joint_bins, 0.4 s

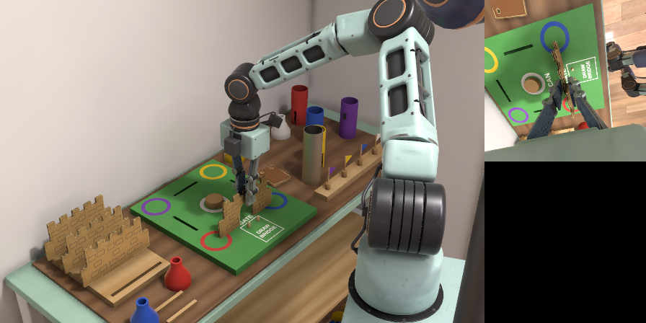R joints -96 -58 -122 100 -58 58 -70, 396 -357 100, 1 0 -100, -91 40 -1, 16. Torso joints 359. Base. Camera 8 836 986, 26 -80 -54, -95 -30 -2

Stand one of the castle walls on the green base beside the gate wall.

133 137 138 129 136 135 125 48 128 128 128 128
